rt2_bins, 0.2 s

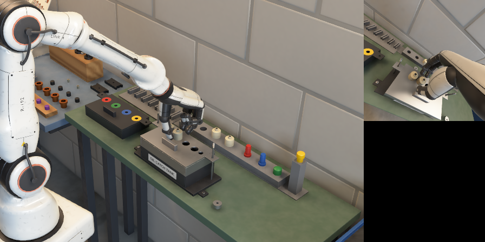R 571 -101 119, 1 0 -100, 98 -22 1, 41, tips 21 36 177, 34 98 178, 9 98 178, -14 57 93, -30 55 85. Base. Camera -578 -896 1059, 69 47 -54, 57 -82 2

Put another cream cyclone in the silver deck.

0 128 128 136 128 128 128 170 128 126 128 128 128 128 128 128 128 128 128 128 128 128 128 128 128 128
